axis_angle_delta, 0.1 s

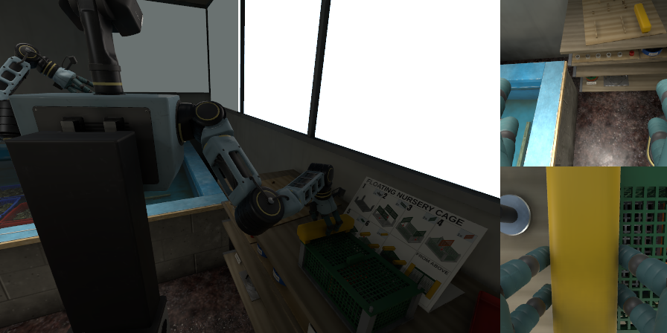R 118 -641 161, 8 -25 -96, -96 -29 0, 45, tips 18 -30 130, 19 31 131, -19 31 131, -19 -30 131. L 493 273 589, 37 -71 -60, -93 -33 -17, 112, tips 19 66 131, 19 -66 131, -19 -66 131, -19 66 131. Base. Camera -558 -292 641, 94 -9 -34, -9 -100 2

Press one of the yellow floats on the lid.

right position: 0.0 0.1 -0.2; rotation: -0.50 0.75 0.43 0.2; gripper: 3.1; thumb: 0.0 2.1 -0.5; index: 0.0 -3.3 -1.2; middle: 0.0 -3.3 -1.2; ring: 0.0 3.3 -1.2
left position: 0.0 0.1 0.0; rotation: -0.95 0.32 0.06 0.1
base: 0.0 0.0 0.0
